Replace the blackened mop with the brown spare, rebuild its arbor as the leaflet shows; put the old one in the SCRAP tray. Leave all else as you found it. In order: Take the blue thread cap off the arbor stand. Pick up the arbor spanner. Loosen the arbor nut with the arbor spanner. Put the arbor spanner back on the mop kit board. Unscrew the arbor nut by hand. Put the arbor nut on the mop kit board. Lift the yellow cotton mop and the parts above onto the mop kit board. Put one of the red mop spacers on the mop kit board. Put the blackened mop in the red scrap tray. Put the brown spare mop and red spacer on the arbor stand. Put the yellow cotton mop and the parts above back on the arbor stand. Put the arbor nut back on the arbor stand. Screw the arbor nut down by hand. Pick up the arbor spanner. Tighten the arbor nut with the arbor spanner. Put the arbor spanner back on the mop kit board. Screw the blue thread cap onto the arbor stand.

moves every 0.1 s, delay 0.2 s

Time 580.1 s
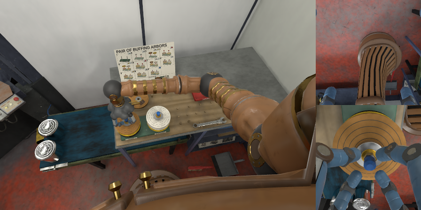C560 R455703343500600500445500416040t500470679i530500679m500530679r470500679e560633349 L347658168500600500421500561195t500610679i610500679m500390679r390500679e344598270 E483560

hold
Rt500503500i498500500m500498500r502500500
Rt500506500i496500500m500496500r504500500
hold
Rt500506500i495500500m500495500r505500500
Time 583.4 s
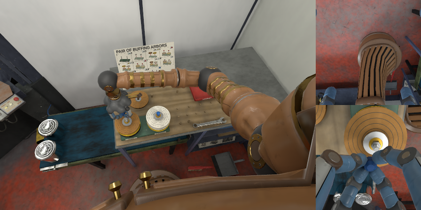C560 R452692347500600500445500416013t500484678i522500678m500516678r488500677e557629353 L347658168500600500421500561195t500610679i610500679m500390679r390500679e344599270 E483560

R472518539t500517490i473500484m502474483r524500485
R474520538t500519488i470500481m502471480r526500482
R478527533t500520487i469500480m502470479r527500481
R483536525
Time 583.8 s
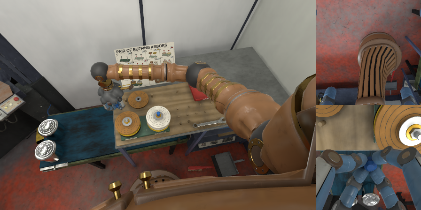C560 R438700366501600499445499416012t500484678i522500678m500516678r488500678e542623355 L347658168500600500421500561195t500610679i610500679m500390679r390500679e344599270 E483560

R489545516
R495551509
R498553504
R500551502
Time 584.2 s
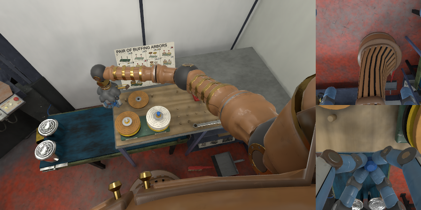C560 R432716374501600499445499416012t500484678i522500678m500516678r488500677e533624352 L347658168500600500421500561195t500610679i610500679m500390679r390500679e344598270 E483560

R501541501
R502530500
R502519499i469499480m503470480
R502511499
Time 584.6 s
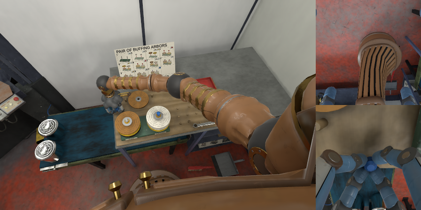C560 R431736375501600499445499416012t500484678i522500678m500516678r488500677e526630346 L347658168500600500421500561195t500610679i610500679m500390679r390500679e344598270 E483560

R501506499t501518490i471499482m503473482r523500485
Rt501514493i477500487m503478487r517500490
Rt501515491i475499485m503475484r520499487
Rt501518489i471499481m503472481r524499484
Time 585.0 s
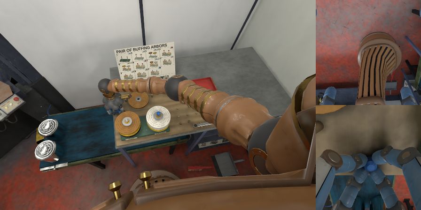C560 R431741376500600500445500416012t500484678i522500678m500516678r488500677e524632344 L347658168500600500421500561195t500610679i610500679m500390679r390500679e344599270 E483560

R502502499500500500500t501520487i468499479m503469478r527499481
Rt501520488r526499482
Rt501515491i475500485m503476484r520500487
Rt500505498i491500496m501491496r507500497
R501501498t500499500i501500500m500501500r499500500
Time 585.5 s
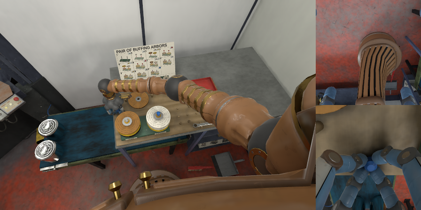C560 R431741376500600500445500416012t500484678i522500678m500516678r488500677e524632344 L347658168500600500421500561195t500610679i610500679m500390679r390500679e344599270 E483560

Rt500498500i501500500m500501500r499500500
R502499499t500498500i501500500m500502500r498500500
R502492499t500498500i502500500m500502500r498500500
R502481499t500494500i505500500m500506500r492500500
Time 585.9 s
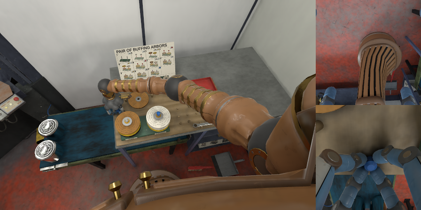C560 R431741376500600500445500416016t500482678i524500679m500518679r486500678e524632344 L347658168500600500421500561195t500610679i610500679m500390679r390500679e344599270 E483560

R503466499500497500500t500489500i511500500m500511500r486500500
R504453499500493500500i509500500m500509500
R505447498500486500500i504500500r491500501
R508447497499479499500i499500500
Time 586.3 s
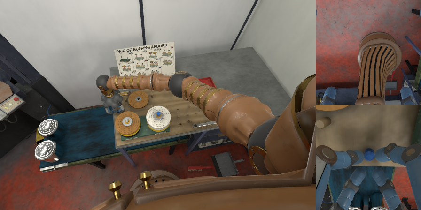C560 R432730375500600501448500415031t500474679i531500679m500525678r477500678e528630347 L348658168500600500421500561195t500610679i610500679m500390679r390500679e345598270 E483560

R514452497499474499500i496500500
R522459496499471499500
R535470493499469499500e535488513
R546478490499467500500
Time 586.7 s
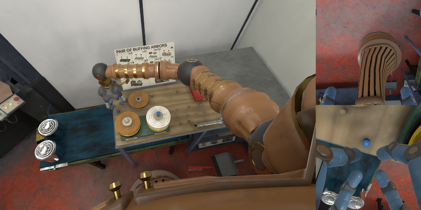C560 R436708374500600501479501402039t500470679i531500679m500529679r471500679e537621355 L347658168500600500421500561195t500610679i610500679m500390679r390500679e344598270 E483560

R553485488499468499500
R555489488499469499500
R554492488499470499500
R554493488499470499500 L501500499
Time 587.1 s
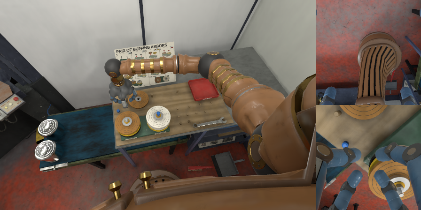C560 R456699370499600501527502404039t500470679i530500679m500529679r471500679e557616360 L347658168500600500421500561195t500610679i610500679m500390679r390500679e344598270 E483560

R554493489499470499500
R554493489498470499500
R554493488499470499500
R555495488499470499500e546480492
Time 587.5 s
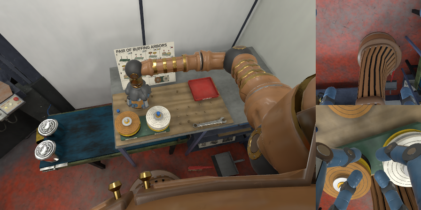C560 R478696365499600501567502425039t500470679i530500679m500529679r471500679e580610361 L347658168500600500421500561195t500610679i610500679m500390679r390500679e344598270 E483560

R555497488499470499500
R555499488499470499500
R555502489499471499500
R554505489499471499500
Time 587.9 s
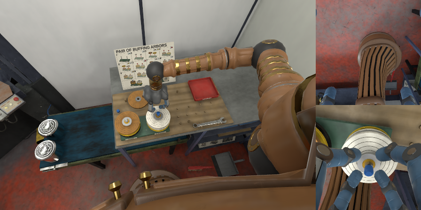C560 R502694360499600501593501463039t500470679i530500679m500529679r471500679e601600357 L347658168500600500421500561195t500610679i610500679m500390679r390500679e344598270 E483560

R553509489499470499500
R553513489499470500500
R552517489499471500500
R550521489500471500500
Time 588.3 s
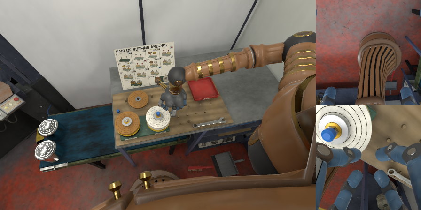C560 R525698355500600500600500508039t500470679i530500679m500529679r471500679e619588351 L347658168500600500421500561195t500610679i610500679m500390679r390500679e344599270 E483560

R547525489500470500500
R544529490500470500500e516491487
R542532491500471500500e521508478
R540534491500472499500e527524467
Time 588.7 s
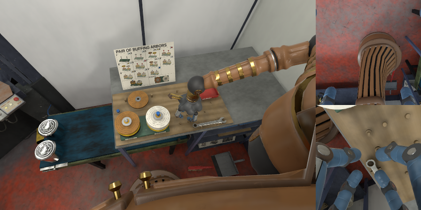C560 R546708351499600500586500552039t500470679i530500679m500529679r471500679e631579343 L347658168500600500421500561195t500610679i610500679m500390679r390500679e343599270 E483560

R534537492500477499500e523538462
R524539494500483500500e516543464
R513532496500491500500e506533478
R505520499500497500500e499519492
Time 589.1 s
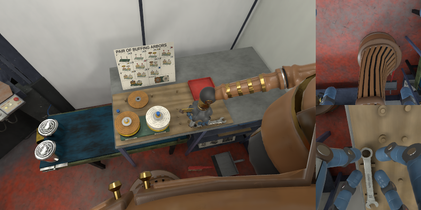C560 R561724348500600500560500580039t500470679i530500679m500529679r471500679e641588330 L347658168500600500421500561195t500610679i610500679m500390679r390500679e343599270 E483560

R501510500e497508500
R499504499e498504501
R500501499
hold
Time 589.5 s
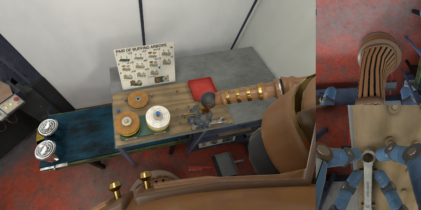C560 R563732347500600499555501584039t500470679i530500679m500529679r471500679e642597324 L346658168500600500421500561195t500610679i610500679m500390679r390500679e343598271 E483560

hold
hold
R502509499
R503518499
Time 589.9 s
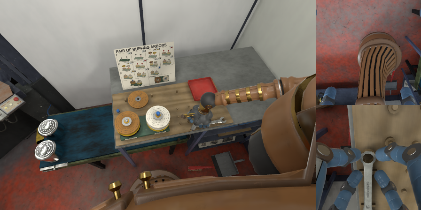C560 R563732347500600500555501583039t500470679i530500679m500529679r471500679e642597324 L347658168500600500421500561195t500610679i610500679m500390679r390500679e343598270 E483560

R502518499501499500500e498520490
R501514499e501524482
R501508499e500517487
R501504499
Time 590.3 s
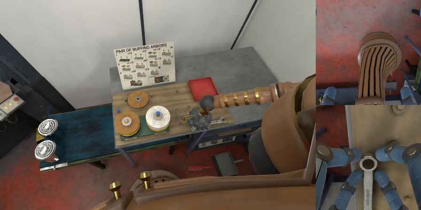C560 R564739347500600500555500584039t500470679i530500679m500529679r471500679e642602322 L347658168500600500421500561195t500610679i610500679m500390679r390500679e343598270 E483560

hold
Rm500501500
hold
Rm500501501r499500501
